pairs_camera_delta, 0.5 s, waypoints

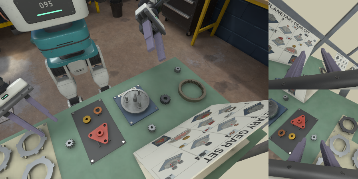R -301 125 501, 52 69 50, -51 72 -47, 48. L 72 -119 466, 7 88 -47, -64 -32 -70, 53. Camera 591, -2 -59 -81

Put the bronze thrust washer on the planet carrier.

R: position x=+45 y=+62 z=+35 rotation rx=-0.7 ry=-0.7 rz=+5.1 | L: position x=-71 y=-23 z=-31 rotation rx=-11.7 ry=+11.6 rz=+17.7
